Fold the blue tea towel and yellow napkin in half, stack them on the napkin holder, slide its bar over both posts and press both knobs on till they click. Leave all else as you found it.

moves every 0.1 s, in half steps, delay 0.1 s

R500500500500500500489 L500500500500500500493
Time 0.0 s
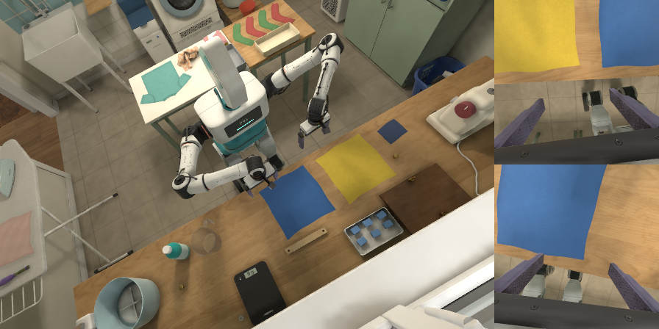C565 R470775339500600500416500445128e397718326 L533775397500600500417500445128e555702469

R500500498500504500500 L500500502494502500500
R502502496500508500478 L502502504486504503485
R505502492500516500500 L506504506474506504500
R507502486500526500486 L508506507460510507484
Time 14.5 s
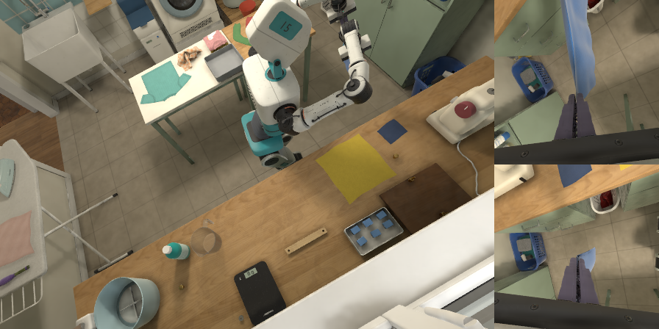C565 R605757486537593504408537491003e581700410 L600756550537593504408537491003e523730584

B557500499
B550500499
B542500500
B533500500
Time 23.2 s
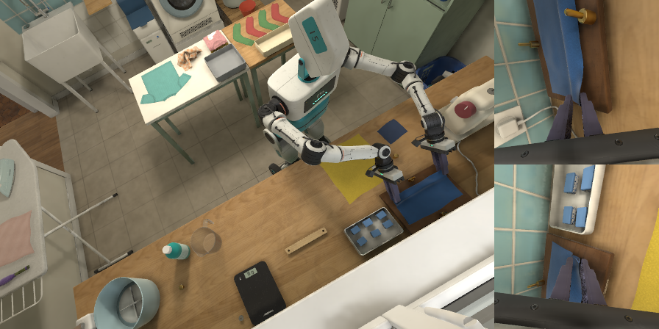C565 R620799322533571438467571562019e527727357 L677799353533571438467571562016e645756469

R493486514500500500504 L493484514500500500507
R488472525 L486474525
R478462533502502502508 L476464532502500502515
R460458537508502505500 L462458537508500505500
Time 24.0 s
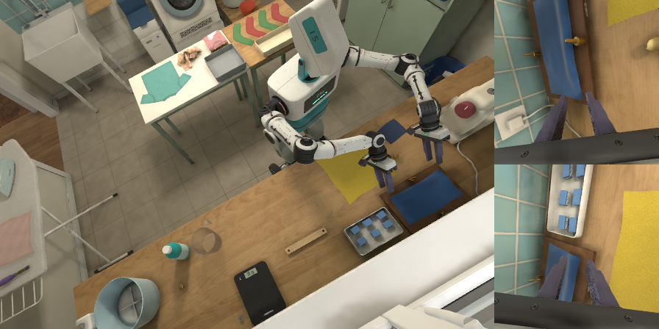C565 R605787335528580447462560571046e513716353 L662787365528580447462560570046e648748473

R406496538533498520500e435486480 L402496540533500518500e485468459
R404498538533498520500 L400498541533500518500e485470457
R404496538533500518500e465494492 L400498541535498518500e479474453
R406494540533500518500e439506486 L400494541535498518500
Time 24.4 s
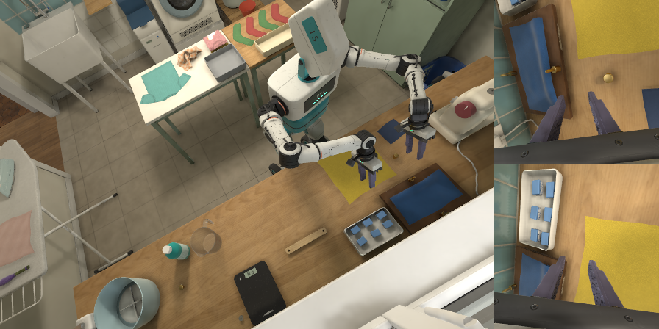C565 R584785343517593468455536581046e499713349 L640785374517593468455537581046e644742465

R406490538533498518503e437510486 L403490542533498518503
R408488536533498518500 L404486540531498518500e475470460
R418488535529498516500 L412486536529500516500e476454467
R438490526523500513500 L436490526523500513500e478456473
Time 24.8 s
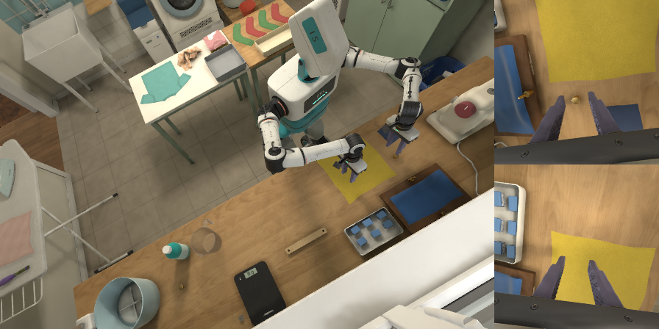C565 R565783351505599491451511586046e486715346 L620783382505599490451511586049e639735456

R459492517515500509500 L459494519515498509500e485474481
R482498507 L481498509e493494490
R496500502 L494500502502500502500
R498500500502500502500
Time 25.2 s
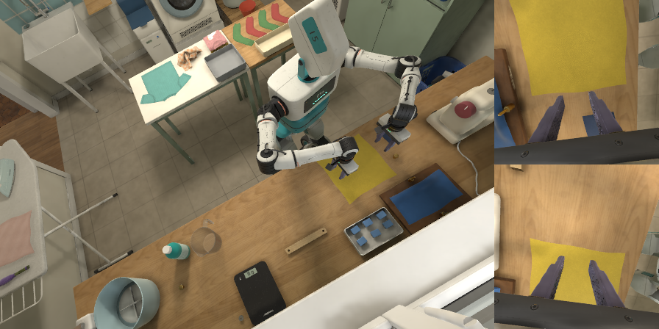C565 R557782354500600499450501587049e482715346 L612782386500600500450501586049e638732454

L500500500
hold
hold
R500512500 L502512500
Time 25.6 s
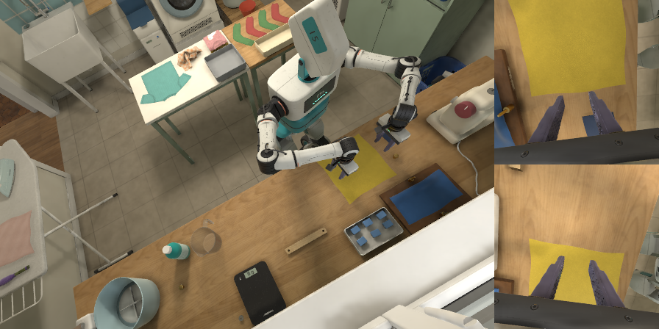C565 R557782354500600500450500587049e483716346 L612782386500600500450500586049e637732454

R500526500 L502526502
R502548502 L504548504
R502566502 L504564504
R502574502 L506574506
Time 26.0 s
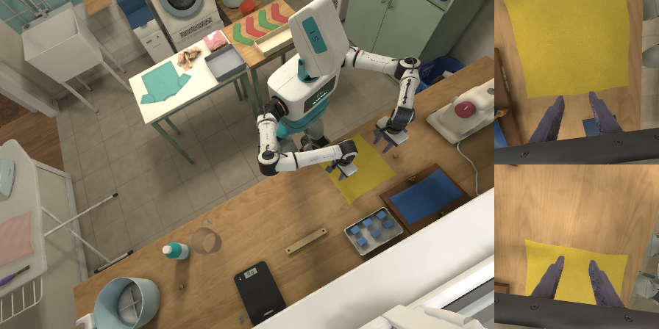C565 R557791354500600500450500587049e483720344 L613791386500600500450500586049e639738455

R500574502 L504574506
R500564502 L502562504
R500548500e504516496 L502548500
R500532500e502506498 L502532500
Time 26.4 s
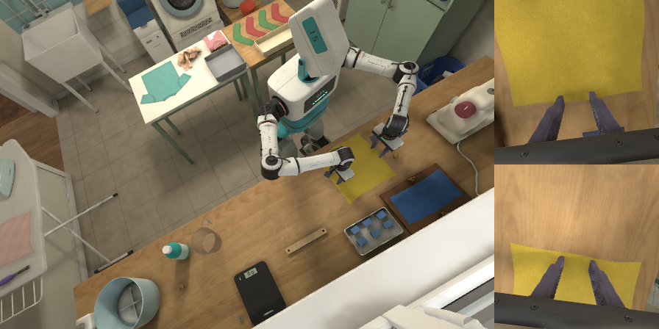C565 R558804354499600500450500587049e484725343 L613804387500600500450500586049e640744457

R500518500 L500518500
R500508500 L500508500
hold
hold
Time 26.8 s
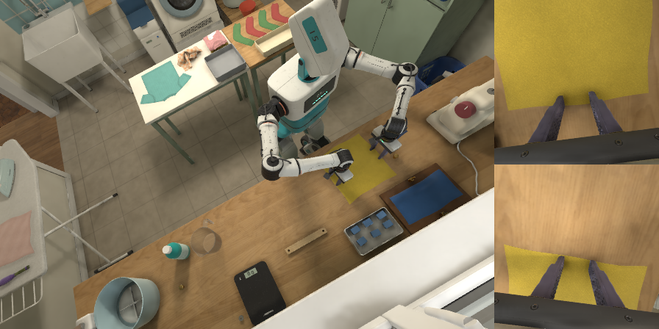C565 R558808354500600500450500587049e485726343 L614808387500600500450500586049e640746457

hold
R500502500 L500502500
R500506500 L500504500
R500508500 L500508500
R500510500500500500497 L500508500
R500512500 L500510500502500500497
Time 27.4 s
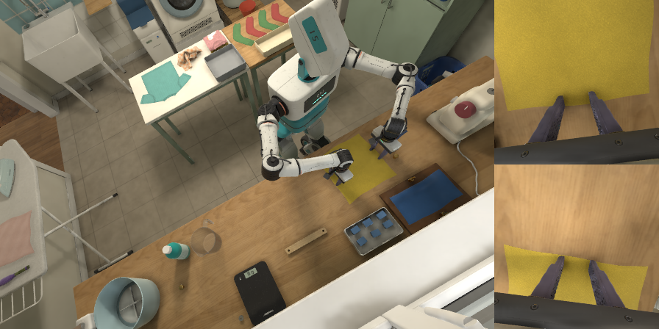C565 R558808354500600500450500587049e485726343 L614808387500600500450500586049e640746457

hold
R500512500500500500509
L500510500500500502509
hold
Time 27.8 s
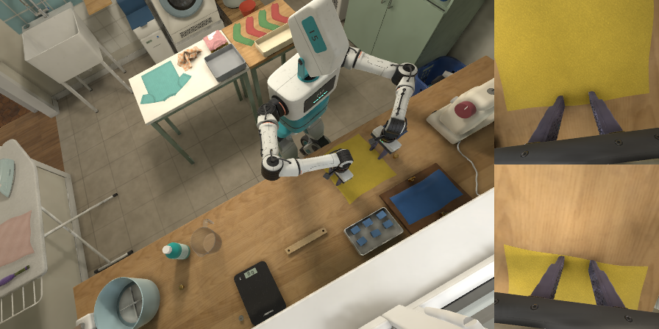C565 R558808354500600500450500587049e485726343 L613808387500600500450500586046e640746457

L500510500500500500500
hold
hold
hold
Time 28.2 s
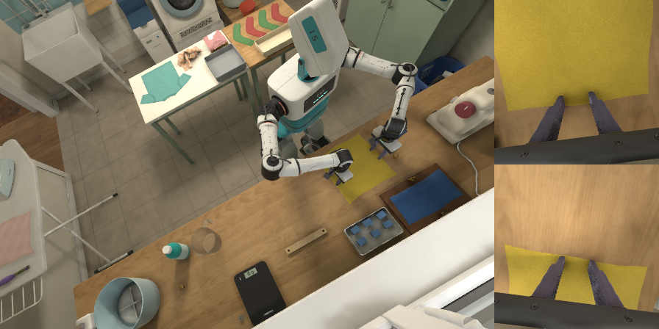C565 R558808354500600500450500587048e485726343 L613808387500600500450500586048e640746457

hold
R498512500500500500490 L500510500500500500490
R498512500500500500490 L500510500500500500490
R498512500500500500490 L500510500500500500490
R500512500500498500490
R500512498500498500490 L502510500500500500490
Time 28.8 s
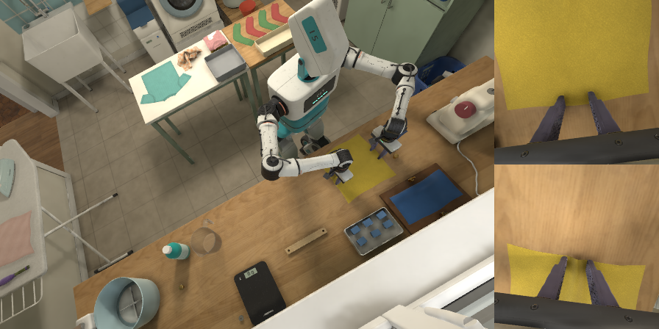C565 R558808355500600500450500586038e485726343 L613808387500600500450500586038e640746457

R500512498500500500490 L502510500500500500490
R500512498500500500490 L502510500500498500490
R498512498500500502490
R498512498500500502490
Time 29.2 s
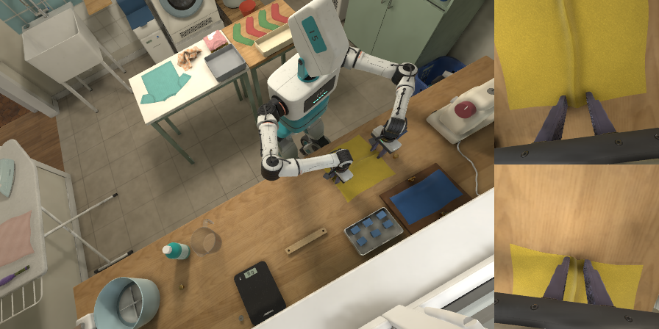C565 R558808354500600500449500586019e485726343 L613808387500600500449500586032e640747457

R498512500500500500491 L502510500502500500490
R498512500500498500491 L502510500502500500490
R498512498500498500495 L502510500500500500490
R498512498500500502500
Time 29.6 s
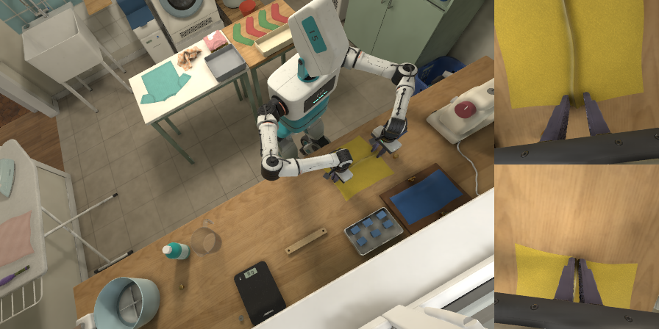C565 R558808355501600500449500586002e485726343 L613808387500600500449500586028e640747457

hold
L500510498502500500491
L500510498502500500491
L500510500500500500495
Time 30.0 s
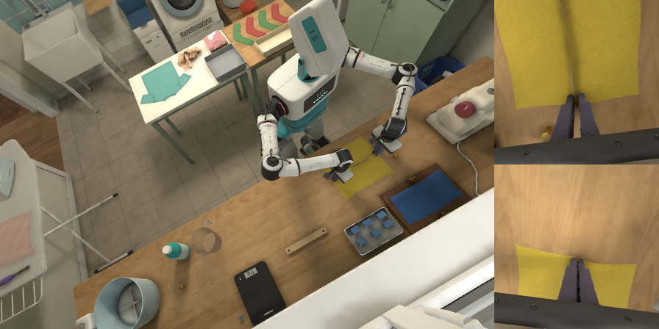C565 R558808355500600500449500586002e485726343 L613808387500600500449500586009e640746456

L500510500500500500495
L500510500500500500495
hold
hold
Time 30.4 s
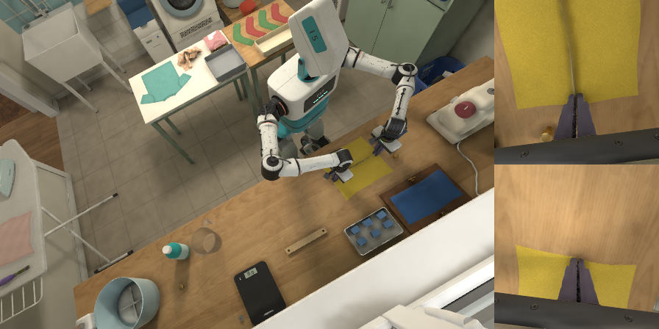C565 R558808355500600500449500586002e485726343 L613808387500600500449500586002e640747457

R500510498 L500508500
R500504498 L500502500
R498492498 L500490500
R498468500498500498500 L500466500498500500500
R500440500494500496500 L500438500496500496500
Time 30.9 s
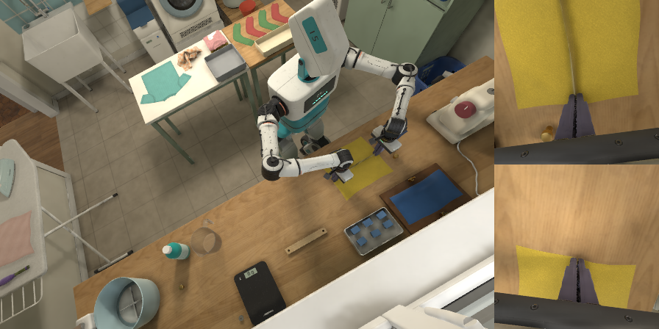C565 R558807354500600500449500586002e484725343 L613807387500600500449500586002e640745457

R500418500490500495500 L500418500492500495500
R500404500488502495500 L500406500488500493500
R504400502486502493500e487450519 L506400502485500491500e505446516
R512402501486502493500e495450520 L512402501485500491500e505446518
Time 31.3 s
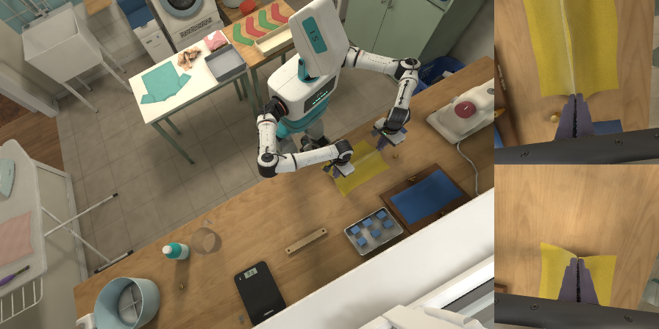C565 R558791354504600493450508586002e481719345 L614791387503600494449507586002e641739458

R532416504486502493500e519456519 L534416504488502493500
R557432506486502493500e545460519 L560432504488502493500
R579448509488502495500e568464522 L583448507488502493500
R591456510488502495500e580468527 L595454506488502493500
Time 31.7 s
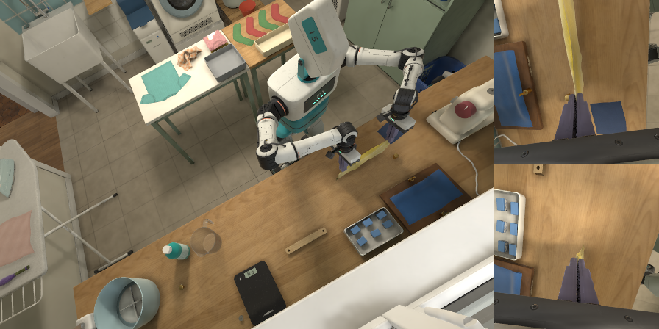C565 R567771356510598481452521585002e489707350 L623771388510598482451521585002e644729467

R597458512488502493500e584472531 L601460508488502493500
R597460512488502493500e583476537 L601460508488502493500
R593462510488502493500 L597460506488502493500
R585466509488502493500 L589464506490502493500
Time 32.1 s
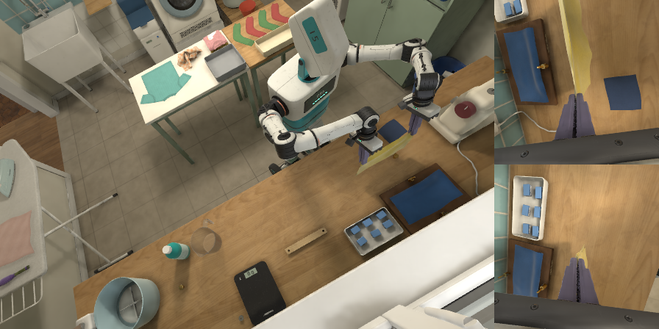C565 R587761359514595473454530584002e508702358 L644761389514595472454531583002e647728476

R563474506492502495500 L566474504492502495500
R540484501494500494500 L542484503496500496500
R518492499496500496500 L520492501498500496500
R504498498
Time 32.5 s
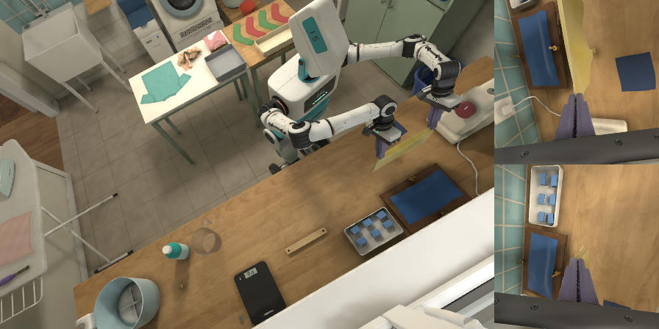C565 R600756360517593467456537582002e516700364 L657756390516593468456536582002e648727479

hold
hold
R500502498
hold
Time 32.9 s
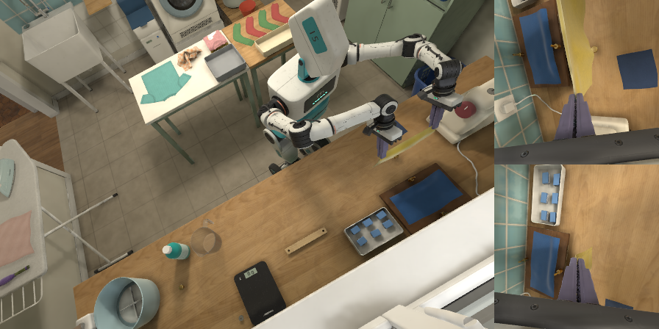C565 R600756360517593467457537582002e516700363 L657756390517593467457537582002e648728479

hold
hold
hold
hold
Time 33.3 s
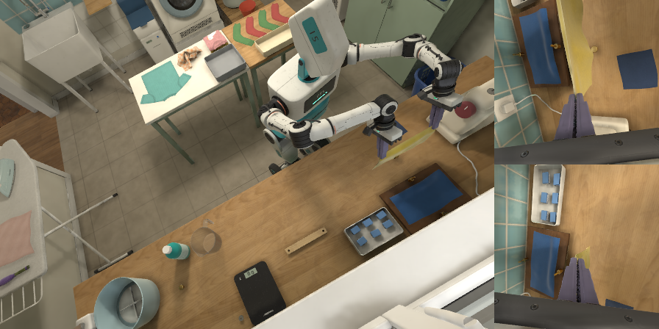C565 R600756360517593467457537582002e516700363 L657756390517593467456537582002e648728479

hold
hold
hold
hold
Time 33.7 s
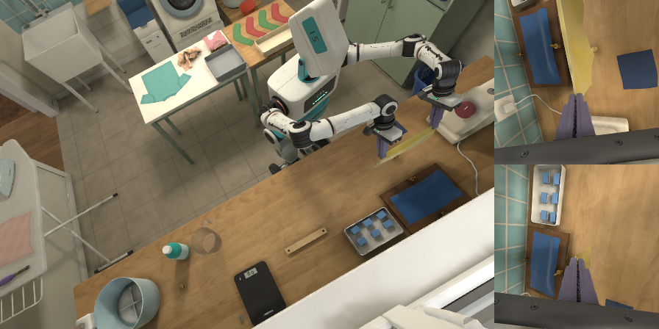C565 R600756360517593467457537582002e516700363 L657756390517593467456537582002e648728479

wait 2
R507498484496500498500 L509498485496500498500
R516496465490500495500 L520496467490500495500
R530494440479500491500 L532494442481500489500
R543492417473500486500 L543490419473498486500
R550490403469500484500 L552488404469498482500e495508478
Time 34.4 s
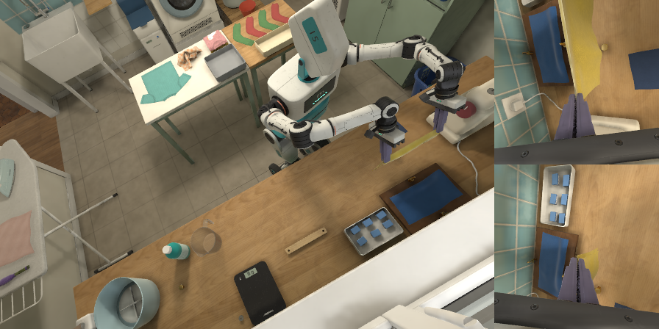C565 R605755351522588458459548578002e517701363 L662755381522588458458547578002e647729476

R551490396467500482500 L556490398467500480500
R553496396465500482500e516512499 L555496396465500480500
R553504396465500482500 L554504398465500482500
R553514396467500482500 L554512398465500482500
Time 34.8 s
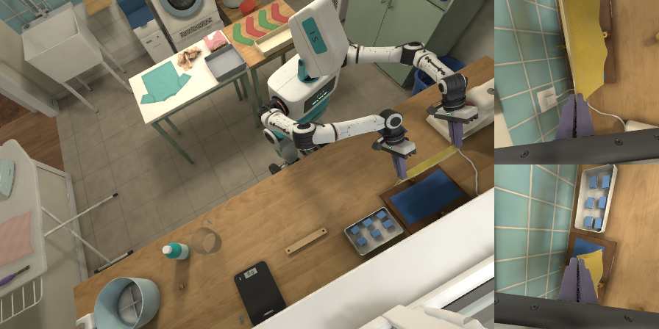C565 R616754329532572439466569564002e520705363 L674754359533572439466569564002e646733469

R551520396467500482500 L554520398467500482500
R550528401467500482500 L552526402467500482500
R546534407469500484500 L548534409469500482500
R539546421473500486500 L541546423473500486500
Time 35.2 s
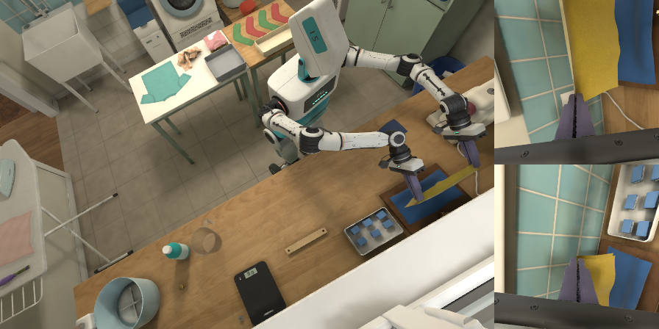C565 R626758310539554426475584548002e525712362 L684758341539555426474584548002e643740462

R530556442479500489500 L530556442479498489500
R511564479492500497500 L513564479492498495500
R491568515504500504500 L493568516506500502500
R473570548517500509500 L475570550517500509500e523516543
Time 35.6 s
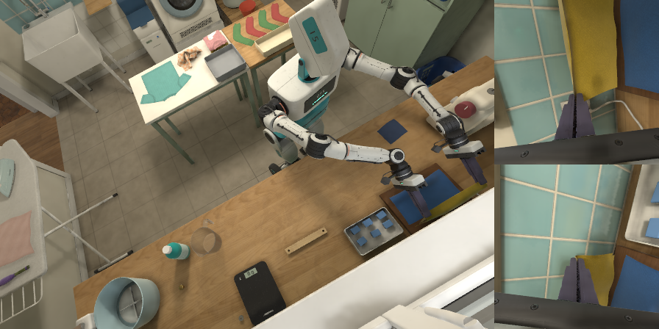C565 R633770298542541419481591537002e531724362 L690770329543542420480591537002e639749455

R462576567527500512500 L466576568525500512500e527508552
R461578573529500514500e485494491 L463582575529500516500e523504547
R462580571529500516500 L465582572529500516500
R468570560525500514500 L470572562525500512500
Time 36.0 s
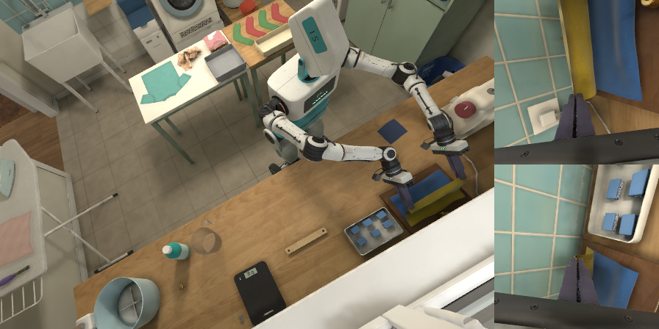C565 R625788313538559429472580552002e528724359 L682788344538560429472580552002e645752466

R475556546519502511500 L475558548521500511500
R484538529512502507500 L484538531514500507500
R491522517 L493522518
L497510508504500502500
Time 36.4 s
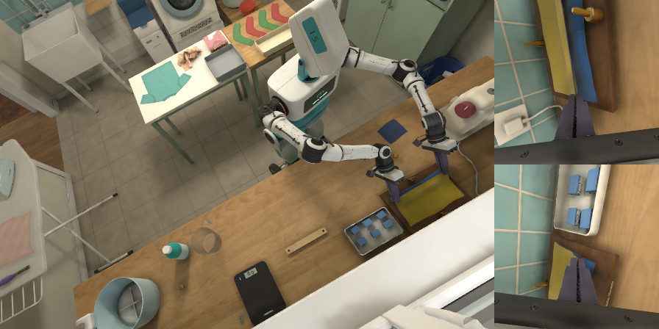C565 R620799322533570437467571562002e527726358 L678798352534570437467572562002e646754470

R498502500
hold
hold
R498500500502500500514 L502500500500500500514
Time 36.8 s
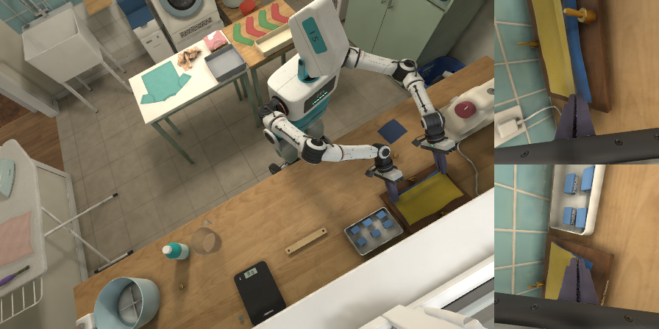C565 R620799322533570437467571562002e527726358 L677799353533571438467571562002e646754470

hold
L500500500
hold
hold
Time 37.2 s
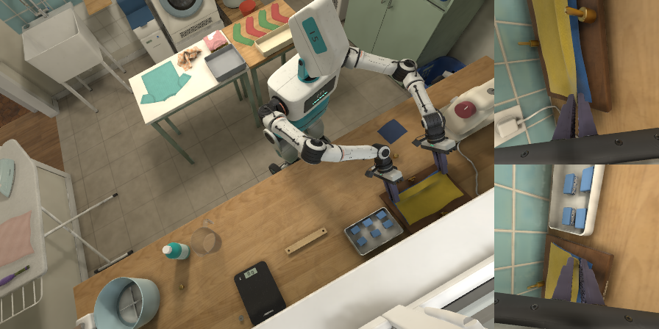C565 R620799322533571438467571562016e527726358 L678799353533571438467571562016e646754470

hold
L498498500
R498494506 L496492506
R495484514500500502506 L493484514500500500504
R487472523 L488468525
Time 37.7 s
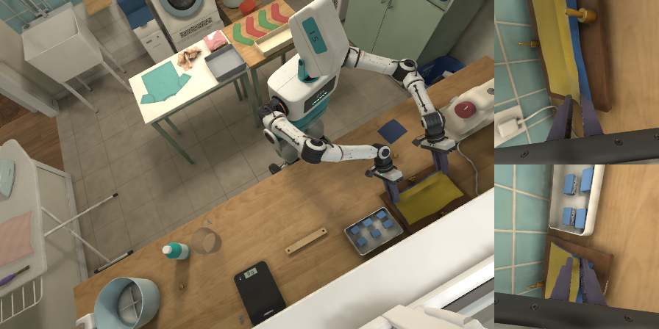C565 R619798323533571438467571563016e526724358 L677798354533571438467571562016e646753471

R478462527502500502511 L484452531
R463456516504502506500 L486432529
R446458499507504514506 L491416521
R428464479509506519500 L497404510
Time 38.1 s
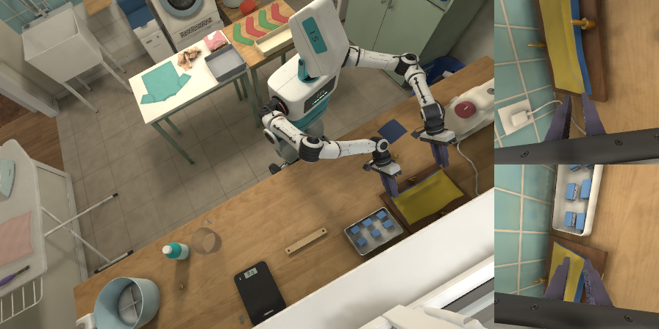C565 R613790327530573439465568564033e521717357 L674786360534570437467571562020e649748477

R413470462510508525505 L500394504
R405478454512508529500 L500390502e495442488
R403484452512508529506 L502390504
R401486450512510529500 L504390506
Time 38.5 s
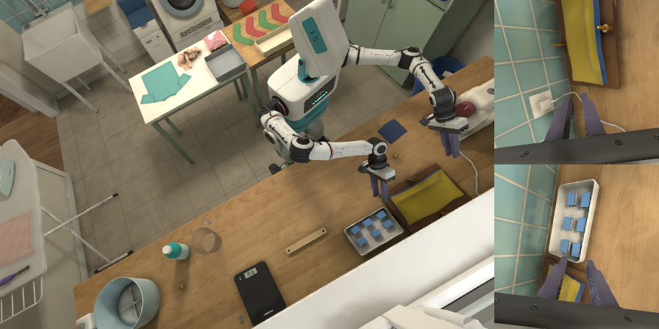C565 R594784319513582444457556571044e511713353 L674762361533571437467571562020e648736474

R399492450512510529505 L503392508
R401496450512510529500 L501392514
R399498450512510531500 L499396522
R401502450512508531500e486502497 L496414538
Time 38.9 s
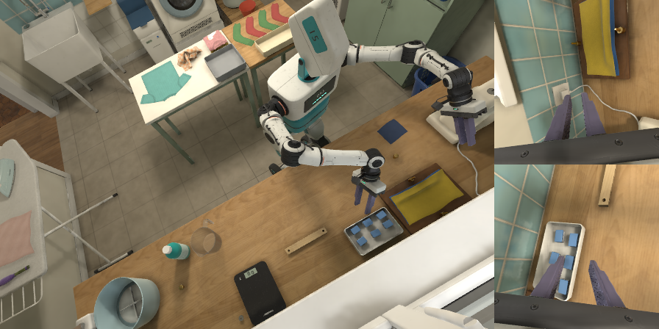C565 R572782308491587451452539578049e504713350 L674739364533571438467571562020e645726471

R401506452510508529500 L490442557e504474538
R401508452510510529500 L483486573e518498565
R403512452510510529500 L477526580e525524583
R405520452510508529500 L477562576
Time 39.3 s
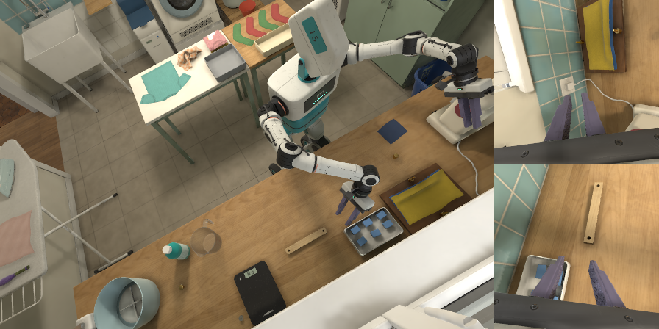C565 R550784297468586460450521584049e502715349 L671730377534570437467571562020e648725484

R407526454508508530500 L476580570
R413532458508508528500 L476590564
R423534463508506524500 L478596558
R444530472505504518500 L481602549
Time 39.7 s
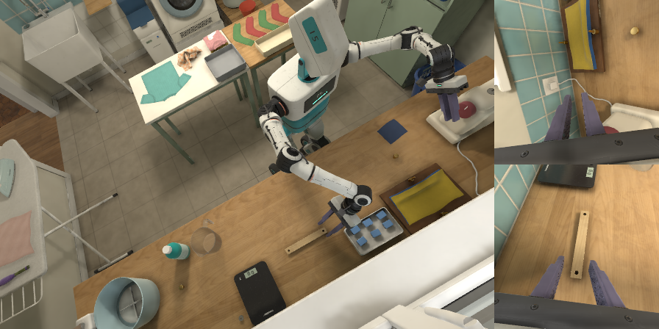C565 R531790287449580468452504588049e502722347 L666747392534570437467571562020e651736502

R465520482503502510500 L485602541
R486510493500502506500 L486600535
R496504498498500502500 L488594529e489520549
L491572521e494512534
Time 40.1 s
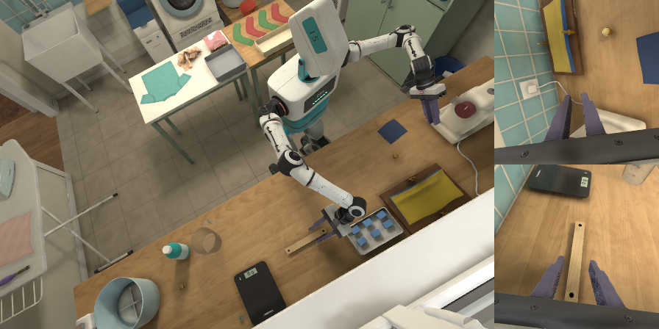C565 R524793284443577471454499589049e503725346 L663766400534570437467571562020e650742512

L493546512
L496522506
hold
L500500500
